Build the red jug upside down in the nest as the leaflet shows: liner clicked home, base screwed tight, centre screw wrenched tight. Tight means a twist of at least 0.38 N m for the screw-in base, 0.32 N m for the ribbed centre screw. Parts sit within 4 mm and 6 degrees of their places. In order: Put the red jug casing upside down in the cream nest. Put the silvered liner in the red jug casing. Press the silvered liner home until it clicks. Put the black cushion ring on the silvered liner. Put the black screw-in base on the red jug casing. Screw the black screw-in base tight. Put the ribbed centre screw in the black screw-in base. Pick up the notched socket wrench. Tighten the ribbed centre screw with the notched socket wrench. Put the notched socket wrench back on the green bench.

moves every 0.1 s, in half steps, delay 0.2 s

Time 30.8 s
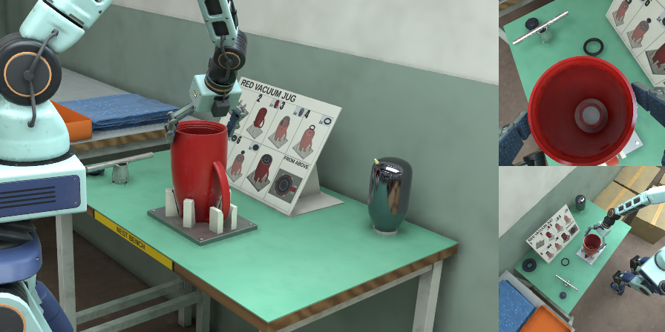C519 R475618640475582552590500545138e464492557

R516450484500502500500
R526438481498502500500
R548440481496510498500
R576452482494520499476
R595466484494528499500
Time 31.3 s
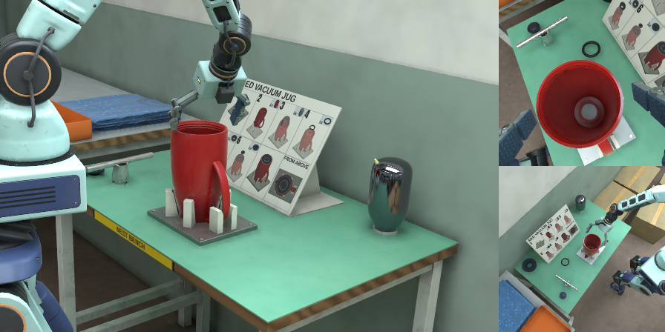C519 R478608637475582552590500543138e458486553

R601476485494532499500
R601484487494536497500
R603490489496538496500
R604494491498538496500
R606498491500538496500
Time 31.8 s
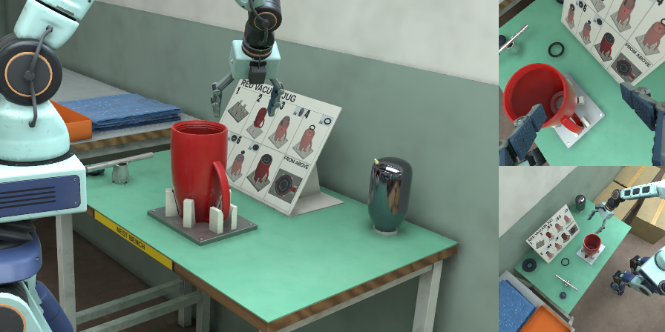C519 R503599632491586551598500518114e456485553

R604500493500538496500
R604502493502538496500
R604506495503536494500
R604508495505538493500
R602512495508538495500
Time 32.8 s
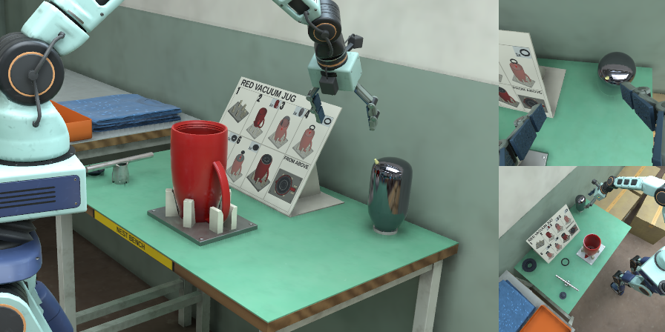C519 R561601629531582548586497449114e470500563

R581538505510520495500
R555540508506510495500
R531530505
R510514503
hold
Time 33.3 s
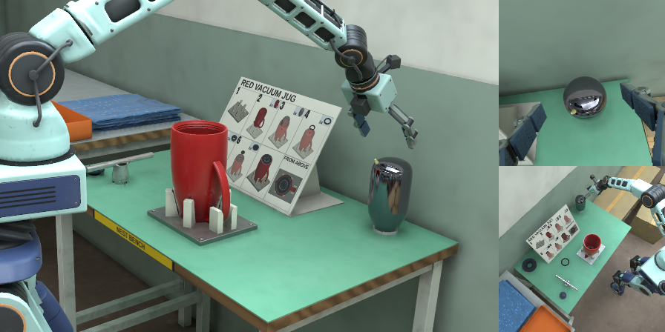C519 R584611630543577546573500431114e481516568

hold
R500502502
R499516510
R500532518
R504540520
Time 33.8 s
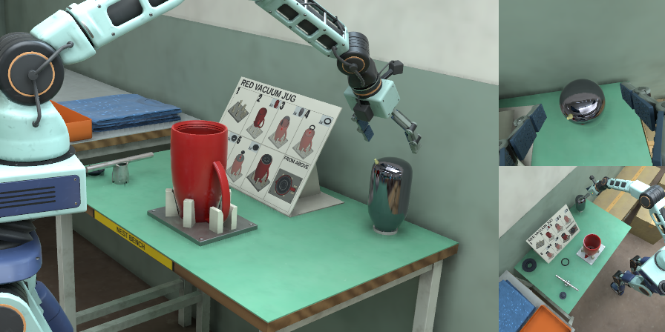C519 R585612630544577546573500431114e482518568

R508542515
R509544513
R509544513
R509538511
R507528507
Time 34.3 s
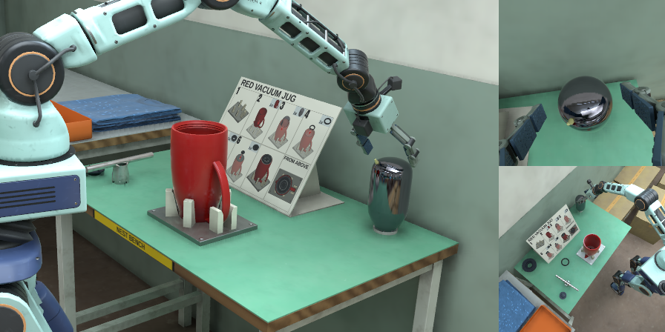C519 R586623634544577546573500431114e485527571

R504514504
R500504500
hold
R500500500500500500460
R500500500500500500460
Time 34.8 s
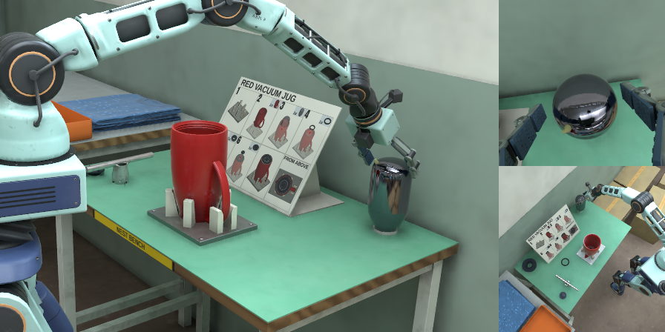C519 R588629636544577546573500431114e487533572

R500500500500500500460
R500500500500500500463
hold
hold
hold
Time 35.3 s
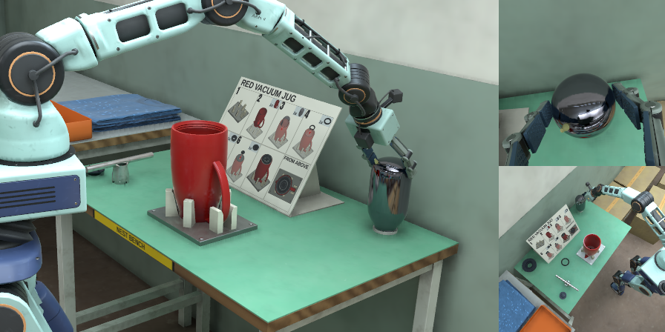C519 R588629636545577546572500431094e487533572

hold
R500474500
R496446500
R484416500500498500500
R466406500500494500500
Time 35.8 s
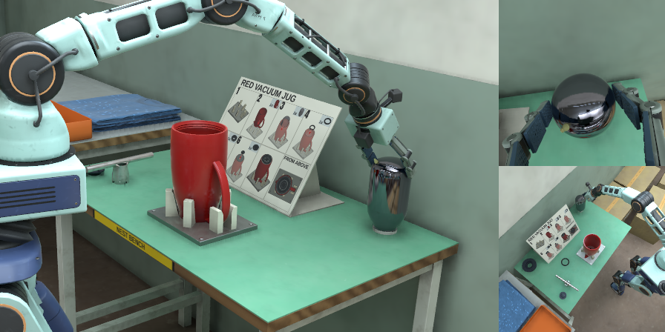C519 R588628636544577546573500431093e486532572

R450406501500488500500
R436412503500484500500
R426418504500482500500e460418464
R420424503500482502500
R416430501500482502500
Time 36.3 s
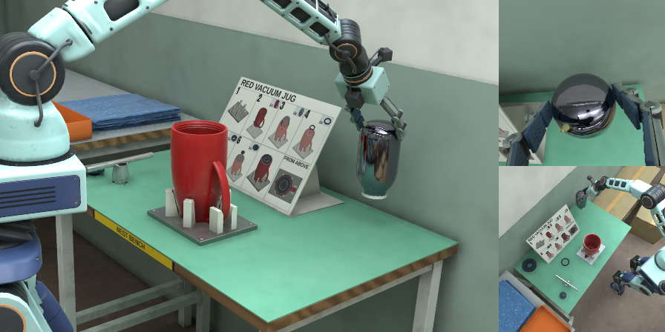C519 R577604636541577550578499437093e477511569

R412434501500480502500
R408438502500480502500
R406440502500480500500
R404444502500480500500
R402446505500480502500
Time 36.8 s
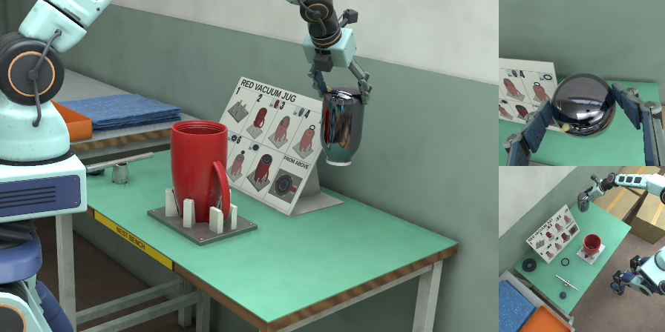C519 R554586637532577556587500451093e463492559

R402450503500482502500
R400454503500480502500
R398456503500480500500
R398458503500480500500
R396460503500480502500
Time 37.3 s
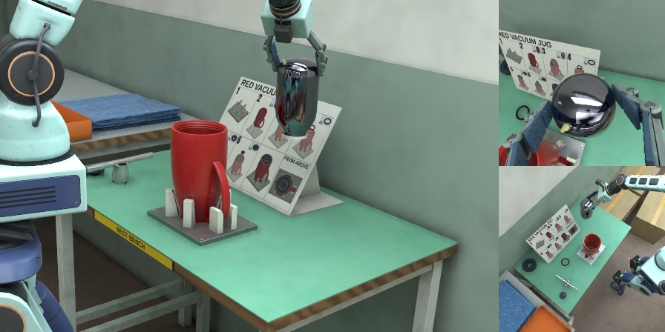C519 R527572637521576561595500467093e446479551

R394464503498480502500
R394472503500482500500
R390476504500482500500
R396486501500484502500
R402498503500488502500
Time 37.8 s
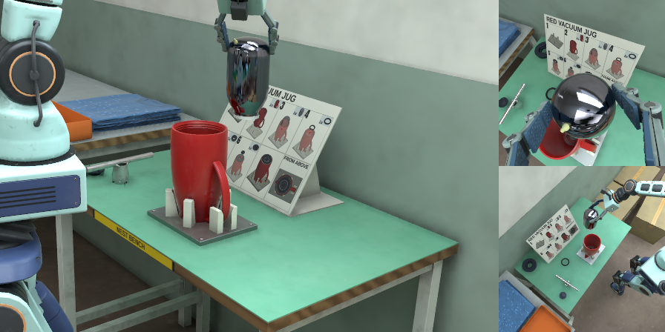C519 R498562638511577563599499484093e428472543

R426516502500492502500
R456526501
R482520500
hold
R498500498
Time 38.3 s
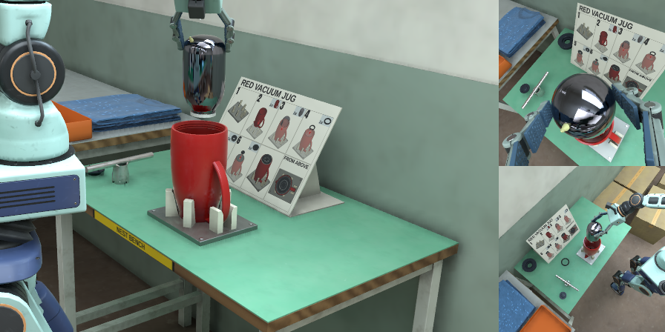C519 R476564638504577564600500493093e417470538

hold
R500502500
R500522500
R500546500
R500566500
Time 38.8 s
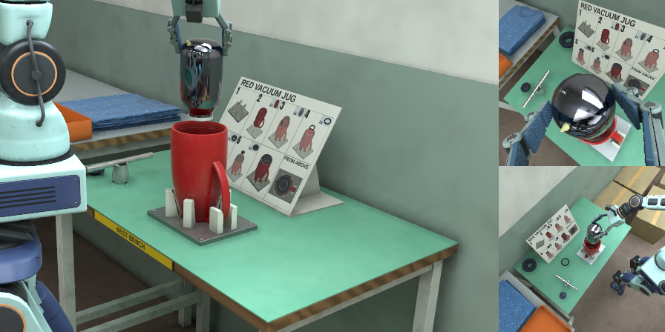C519 R475565638504577564600500494093e417470538

R500574498
R500576496
R500576498
R500578498498500500500
R500576498
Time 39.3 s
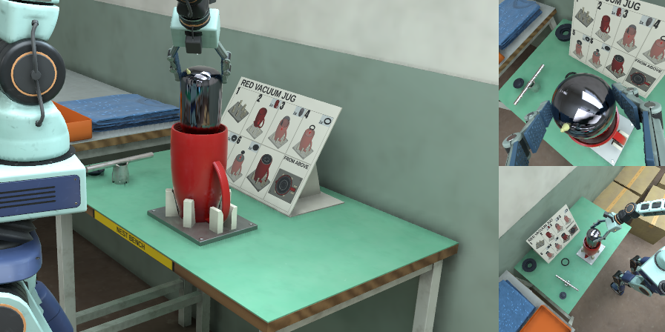C519 R475583638504576565600500494093e427472544

R498570498
R498562498
R500546498
R500530498500500500514
R498514498500500500511
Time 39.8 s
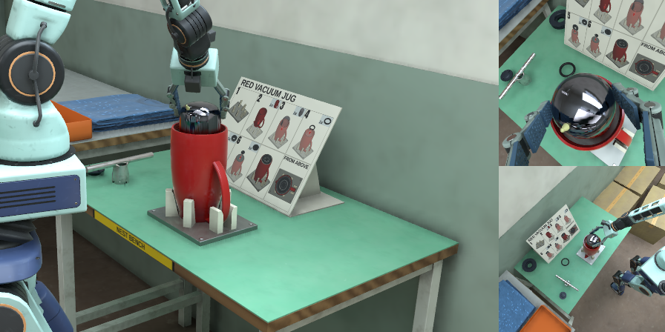C519 R475603638504577564600500493093e442478552

hold
R500500500
hold
hold
hold
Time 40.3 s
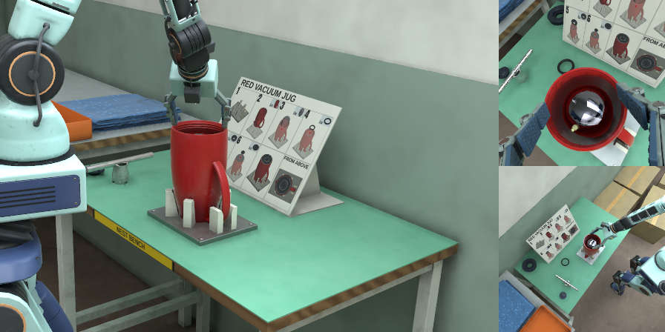C519 R475607638504577564600500493104e445479554

hold
R500496500500500500460
R500494502500500500460
R500496502500500500460
R500500500500500500460
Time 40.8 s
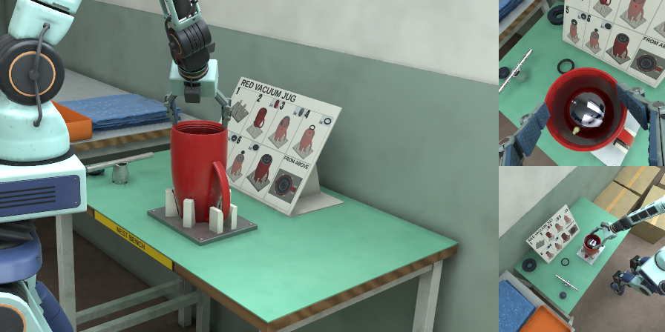C519 R475606638504577564600500493104e445479554

R500506500500500500460
R500512500500500500460
R500516500500500500460
R498516500500500500470
R498514500
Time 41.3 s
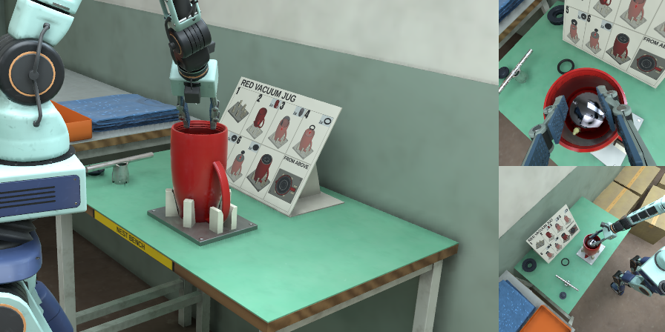C519 R475607638504577564600500493042e445480554

R500512500
R500512500
R500510500
hold
R500508500498500500500
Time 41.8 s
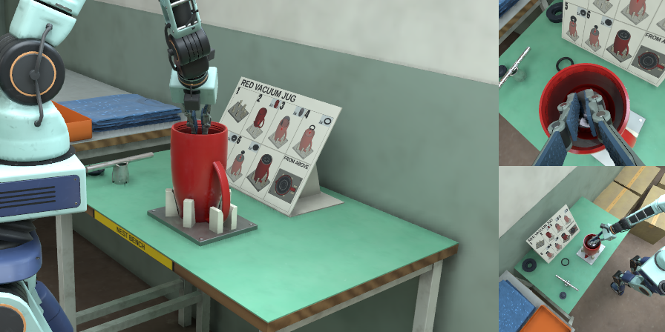C519 R475611638504576564600500493012e448481556

hold
hold
R500512500
R500514500
hold
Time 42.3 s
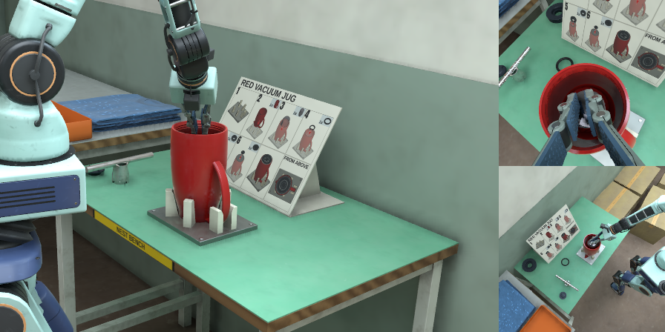C519 R475611638505576565600500493012e447481557

hold
R500518500
R500520500
hold
hold
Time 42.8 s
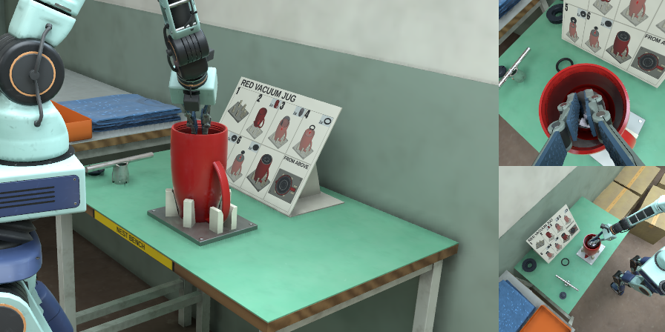C519 R475611638505576565600499493012e448481557

R500524500
R500526500
hold
hold
R500520502494500503500
R502516504
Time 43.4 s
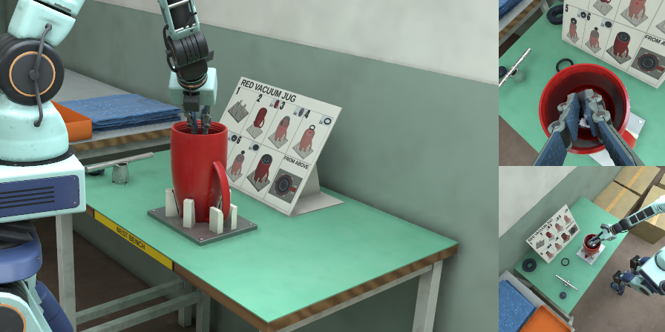C519 R475611638505575566600499494012e448482557

R504514504494500503500
R504514504494500505500
hold
hold
hold
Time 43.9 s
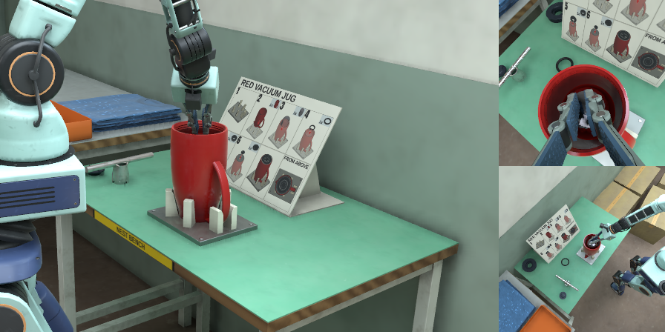C519 R476611639503577564600501494012e449482556

R500514502498506500500
R498514502498512500500
R498514502498514502500
R498514502498514502500
R498514500
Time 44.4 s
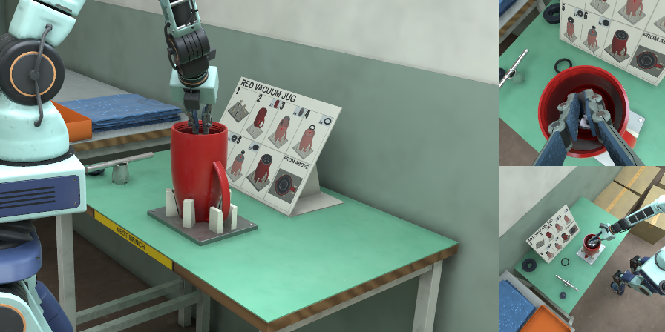C519 R475610639506577564599501490012e447481557

R496516498498502498500
R496518496
hold
R498518500
hold
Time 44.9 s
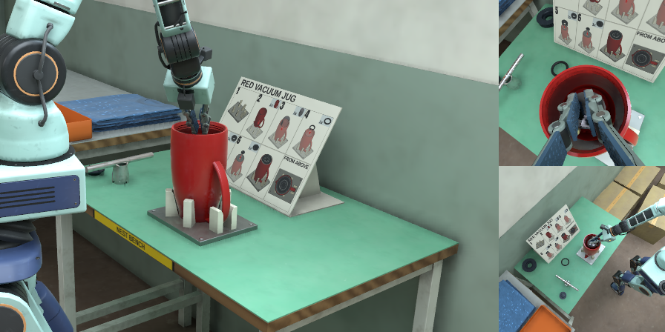C519 R475611639511576564599499484011e444481559

hold
R498510500
R500504500498500502531
R500498502
R500494502
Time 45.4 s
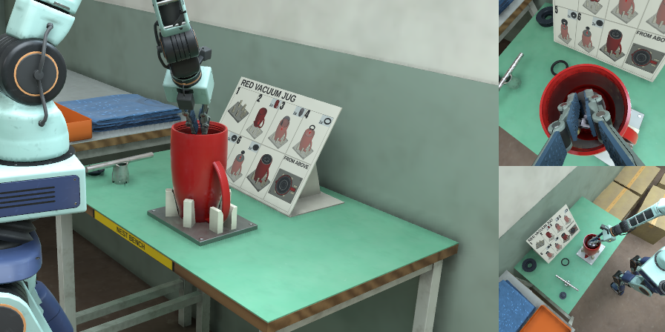C519 R475611639511577563599499484012e444480559

hold
R500498500
hold
hold
hold
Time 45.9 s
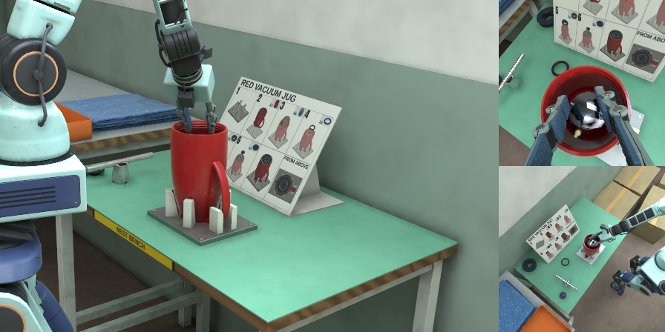C519 R475610639510577563599500484042e444480558

R499502494
R501504490
R501506492
R502510498
R500510500
R500510500
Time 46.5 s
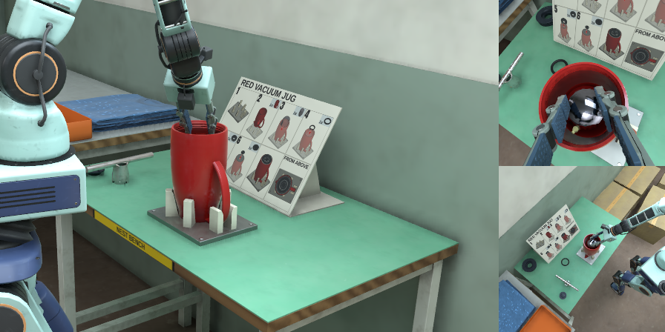C519 R475611638510577563599500484042e444480558

R502510502
R506508501496502502500
R506508503496502504500
R506508503
R504508502498504502500
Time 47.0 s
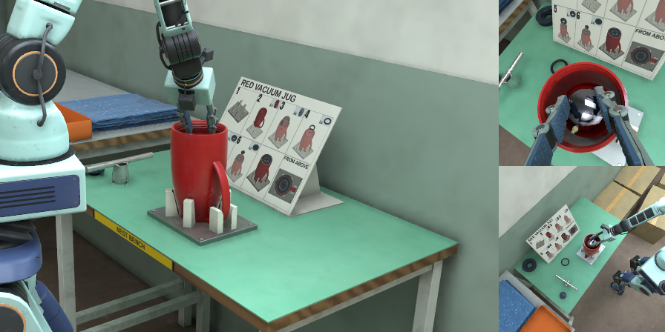C519 R475611638510577563599501483043e445480558

R502510502496510502500
R500510502498512500500
R500510500498512500500
hold
hold
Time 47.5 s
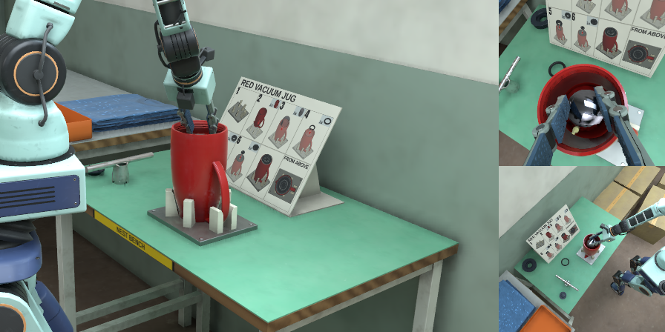C519 R476611639513577562597502477043e444480559

hold
R501494492
R500476486
R498456486e482480450
R497448486e478478444
